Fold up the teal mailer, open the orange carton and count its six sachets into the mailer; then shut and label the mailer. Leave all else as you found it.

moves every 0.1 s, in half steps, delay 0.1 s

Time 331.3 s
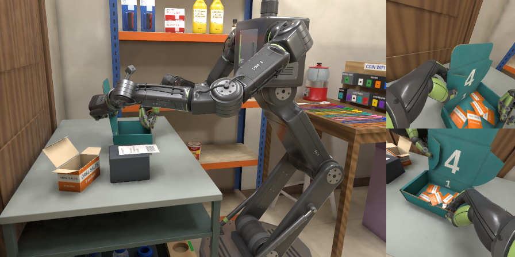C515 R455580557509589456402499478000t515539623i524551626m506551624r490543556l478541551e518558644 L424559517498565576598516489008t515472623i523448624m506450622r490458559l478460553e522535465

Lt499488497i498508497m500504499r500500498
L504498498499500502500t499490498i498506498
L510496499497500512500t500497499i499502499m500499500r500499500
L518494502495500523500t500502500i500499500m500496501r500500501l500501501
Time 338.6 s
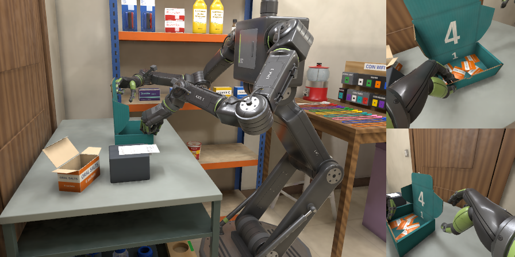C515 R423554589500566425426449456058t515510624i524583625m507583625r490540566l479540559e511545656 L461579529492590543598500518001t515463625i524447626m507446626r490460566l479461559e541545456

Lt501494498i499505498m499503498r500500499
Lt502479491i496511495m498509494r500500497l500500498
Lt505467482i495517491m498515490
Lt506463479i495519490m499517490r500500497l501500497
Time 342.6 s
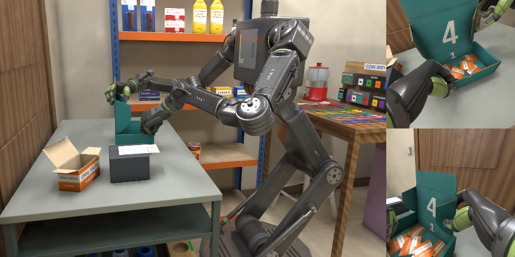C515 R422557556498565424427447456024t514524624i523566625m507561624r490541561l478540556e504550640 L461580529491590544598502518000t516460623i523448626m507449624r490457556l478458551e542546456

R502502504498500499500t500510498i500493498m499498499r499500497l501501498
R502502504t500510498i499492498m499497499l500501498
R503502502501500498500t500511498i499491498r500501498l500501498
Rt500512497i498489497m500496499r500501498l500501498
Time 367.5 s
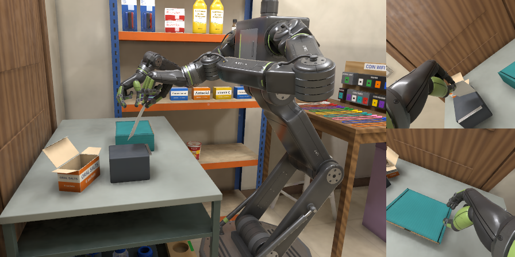C515 R435559563509593463403500477032t515524625i524570625m506570625r490540566l478539560e497539646 L464541478452588498588548504000t515460624i517450625m507455563r490459557l478458551e564515429

L485486545505534470500r500498499
L484492551505538477500
L479496555505542489500
L476500560505546496500
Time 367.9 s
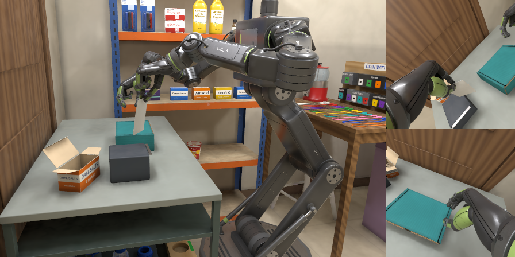C515 R435559563509593463403500477032t515524625i524570625m506570625r490540566l478539560e497539646 L460539489472595511593530480000t515460624i517450625m507455563r490457556l478458551e554512431

L476502560504548498500
L475504562504548500500
L473504561504546500500
L473504564504548500500
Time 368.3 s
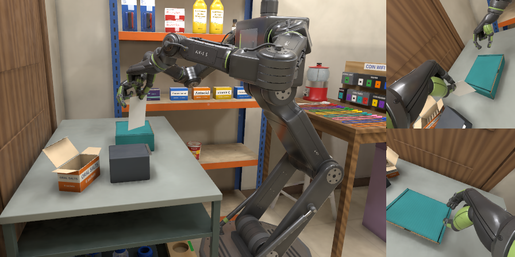C515 R435559563509593463403500477032t515524625i524570625m506570625r490540566l478539560e497539646 L454540503480595523581530449000t515460624i517450625m507455563r490457556l478458551e542514436

L475504562505546503500
L477506559508544505500
L482512550517538511500
L487518542525530516500
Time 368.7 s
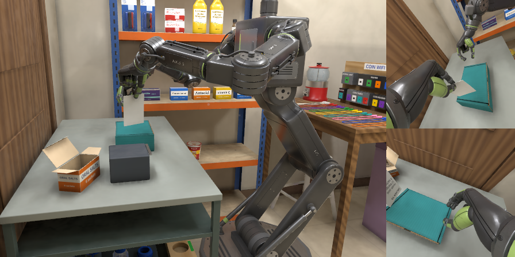C515 R435559563509593463403500477032t515524625i524570625m506570625r490540566l478539560e497539646 L449541515487594532561533428000t515460624i517450625m507455563r490457556l478458551e532518444

L492522535529526521500
L493524533534522524500
L491526532535522523500
L491528532534522522500
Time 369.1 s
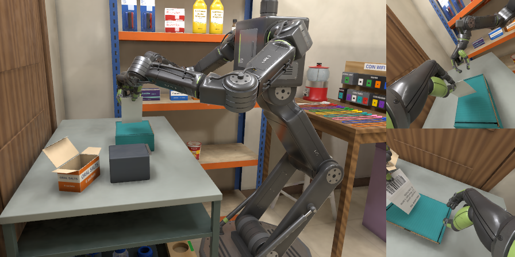C515 R435559563509593463403500477032t515524625i524570625m506570625r490540566l478539560e497539646 L445546525482579558537560429000t515460624i517450625m507455563r490457556l478458551e529535456

L493530533530518519500
L494536532524514515500
L497544519515508510500e485520542
R505500496502500501500 L500548507t503491497
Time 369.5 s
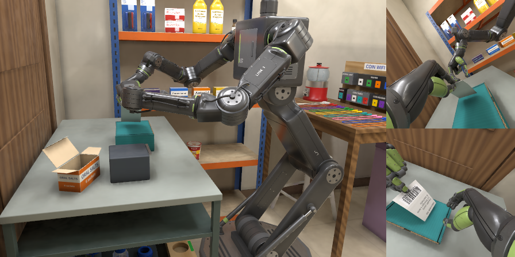C515 R435559564509593463403500477032t515524625i524570625m506570625r490540566l478539560e497539646 L443553533482563576519578440000t515460624i517450625m507455563r490457556l478458551e526543469

R510512478514500504500 L504552493497502501500
R514524459527500506500 L508550484493502500500
R516530453530500505500 L509550475487500499500
R513532454529500507500 L507546474483498496500
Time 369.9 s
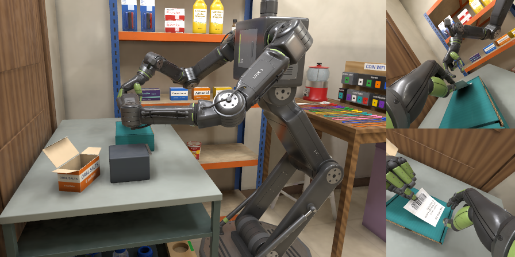C515 R436563558506597476403500477032t515524625i524570625m506570625r490540566l478539560e494540638 L443565531482564574518576438000t515460624i517450625m507455563r490457556l478458551e527545470

R513536458525500509500e483504449 L505526484488500497500
R514536464520500506500 L503508495
R509522482511500502500
R503506495
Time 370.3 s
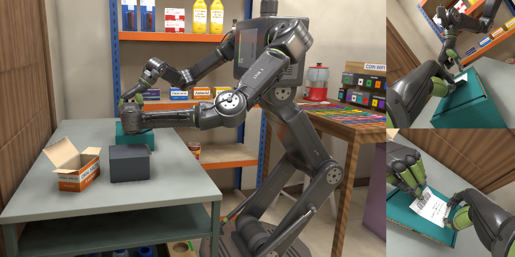C515 R439571550502600492403500477032t515524625i524570625m506570625r490540566l478539560e491542629 L444570527483570570520572433000t516460624i517449625m507455563r490457556l478458551e527544470

hold
hold
R503504499
R503512499
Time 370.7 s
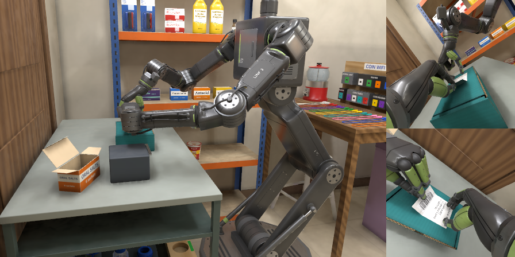C515 R438572550502600493403500477032t515524625i524570625m506570625r490540566l478539560e491542629 L444570528483570570520572433000t516460624i517449625m507455563r490457556l478458551e527544470

R504514500
R503510499
R505510492
R507508481
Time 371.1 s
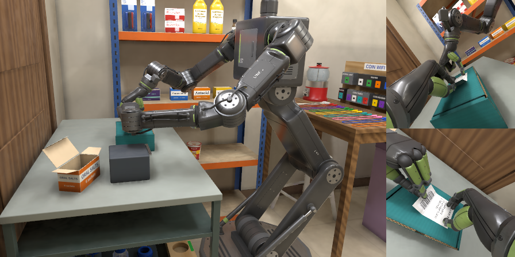C515 R438574550501600493403499477032t514523625i524570625m506570625r490540566l478539560e492543628 L444570528483570570520572433000t515460624i517449625m507455563r490457556l478458551e527544470

R510508473
R509508470m500501501
R511508471t503500500
R510508473t504500500m501501502
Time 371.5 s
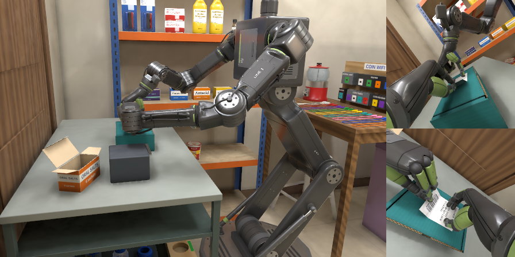C515 R440574545502600493403500477031t513524624i524570625m506569624r490540566l478539560e491543623 L444570528483570570520572433000t516460624i517449625m507455563r490457556l478458551e527544470

R510508473500500500500m501502502
R511508476
R510514485m501504502
R506518494
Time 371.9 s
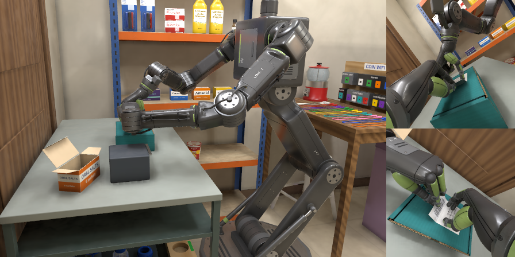C515 R441574540501600493403499477030t515524624i524570625m506567625r490540566l478539560e491544619 L444570528483570570520572433000t516460624i517449625m507455563r490457556l478458551e527544470

R507520497m501505502 L502498501
Rm500506502
hold
Rt503499501m500506503
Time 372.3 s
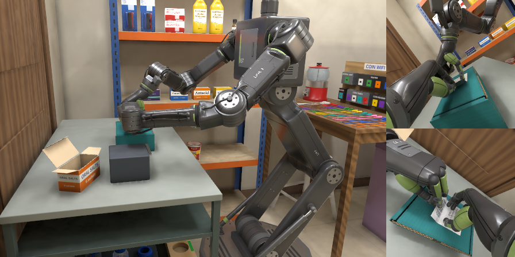C515 R441574539501600493403499477030t514524624i524570625m506568624r490540566l478539560e491544619 L444570528483570570520572433000t515460624i517449625m507455563r490457556l478458551e526544470

Rm500507503 Lt502493498i501506498
Rt504499501 Lt501498499i500502499
Lt500501500i500499500
Rm501508503 Lt500503500i500497500
Lt500505500i499495500
Rt505498500 Lt500507500i499492500m500501505r500502504l501502502
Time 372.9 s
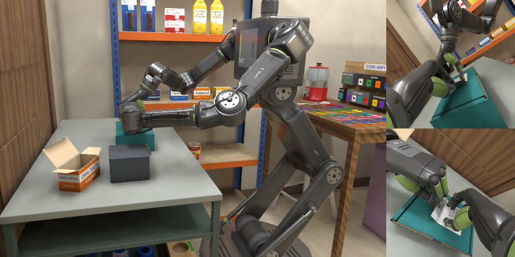C515 R441574539501600493403499477030t514524624i524570625m506568625r490540566l478539560e491544619 L444570528483570570520572433000t515462624i517447625m507455563r490457556l478458551e526544470

Rm501509503 Lt501507500i499494500m500501504r500501504l500501503
Rt505498501 Lt501506500m500501508r500502507l501502506
Rm501510504
Lt501502501m500499504r500500504l500500503
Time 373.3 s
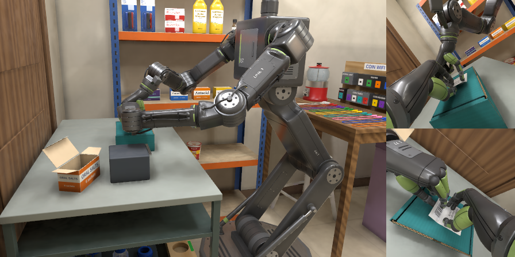C515 R441574539501600493403499477030t516524624i524570625m506568624r490540566l478539560e491544619 L444570528483570570520572433007t514470624i516441625m507457569r490459562l479460556e526544470

Rm501510504 L500498496m500500502r500500502l500500502
Rm501511504 L504496483t502500501m500500502r500500502l500500502
Rt502498501 L508494469t502499500
Rt500498500 L512490455t502498500m499500502r500500502
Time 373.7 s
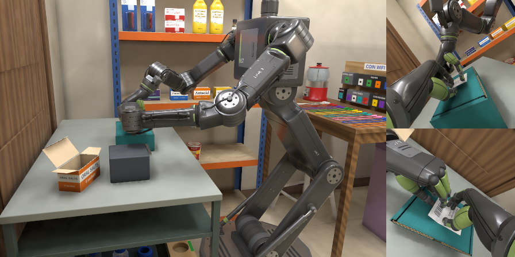C515 R441574539501600492403499477030t517524625i524570625m507569625r490540566l478539560e491544619 L444570527483570570519572433008t514471625i516441625m507457573r490459565l478461559e527544470

L513482447
Rt497498500m499510503 L513476447t500496500m500500501
Rt497497500 L513470447t499496500e515484462
Rt496497500 L513464447500500500500e513480461
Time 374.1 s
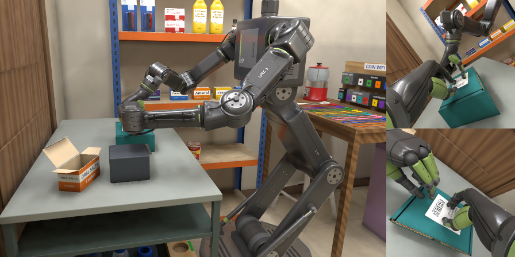C515 R441574538500600492403498476031t519524624i524570625m507570625r490540566l478539560e491544618 L447566515483570570520572433005t516468625i516441625m506457574r490459566l478461559e531542462

Rt496497500 L511466450
Rt495497501m500510504 L506478473
L502492494
R501520510t498502500m500502501
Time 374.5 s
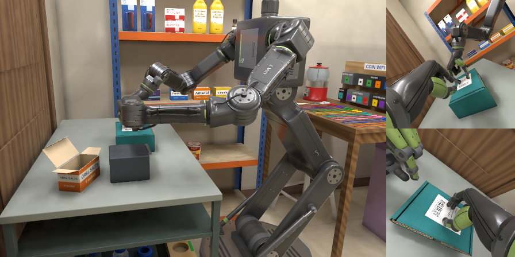C515 R441574538500600492403498477032t517524625i524570625m506570625r490540566l478539560e491544618 L449560506483570570520572433002t515466625i516441625m507457574r490459566l478461559e532539457

Rt499508498i500497499m500497499r500500497l500500498
Rt499507498i500497500l501500497
Rt499506499i500498500r500500497
Rt499507499i500498500m500497500r500500497l501501497
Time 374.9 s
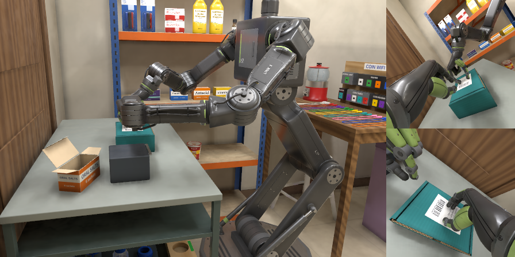C515 R441574538501600492403499476027t516526624i524567625m506569624r490540564l479539558e491544618 L449561506483570570520572433002t515466625i516441625m507457574r490459566l478461559e532539458

Rr500500497
Rt500503500i499500500r500500497l500500498 L501500503
Rt499501500i500501500m500500501r500501498l500500498
Rt499499500i500502500
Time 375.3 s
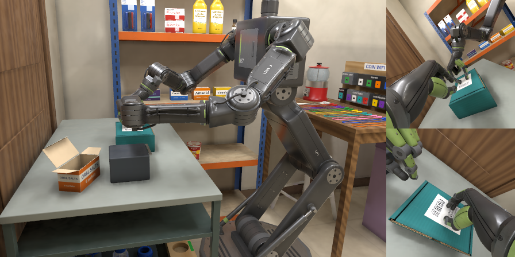C515 R441574538501600492403499476023t516529623i523567625m507567624r490540560l479540554e491544618 L449561506483570570520572433002t515466625i516441625m507457574r490459566l478461559e532539458

Rt499498500m500501501r499501500l500501500
R503510507t499497501i500502501r499500502l500500502
R505498508
R504490500t499497501m500502501r500500503l500499502
R505486489l501499502
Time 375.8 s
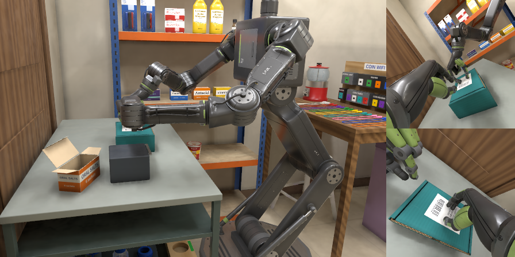C515 R441573538502600493403500477028t515526624i524569626m507568625r490541562l478540556e490544618 L449561506483570570520572433002t515466625i516441625m507457574r490459566l478461559e532540457

R508490479t500498500i500501500m500502501r500500504l501499503
R510500478t500498500r500500502e494496480
R506508483r500500502l500500502
R502514494r500500501
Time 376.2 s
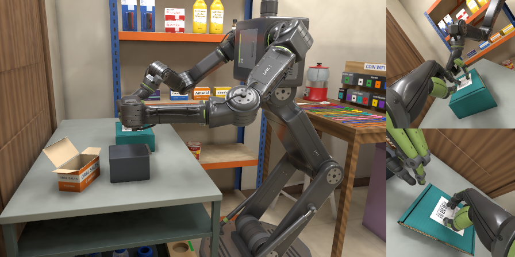C515 R443573534502600493403500477031t515524624i524570626m507570625r490540565l479539559e490543614 L449561506483570570520572433002t515466625i516441625m507457574r490459566l478461559e533540457

R502514501
hold
R503506502
R503498502
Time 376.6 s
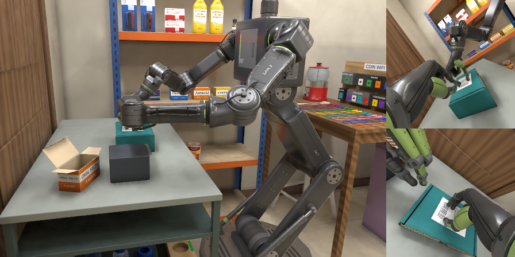C515 R442574534501600493403499477031t515524624i524570626m507569625r490540566l479539560e490543614 L449561506483570570520572433002t515466625i516441625m507457574r490459566l478461559e532540457

R504490498m500502501
R506488487
R508492479
R508500479m500499500
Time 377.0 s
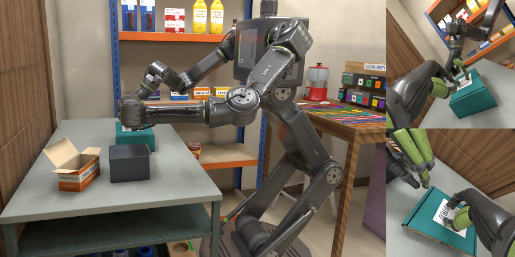C515 R443572531502600493403500477032t515524624i524570626m507571626r490540566l479539560e489543612 L449561506483570570520572433002t515466625i516441625m507457574r490459566l478461559e533540457

R504508486
R503514495
R502514501
L501498503
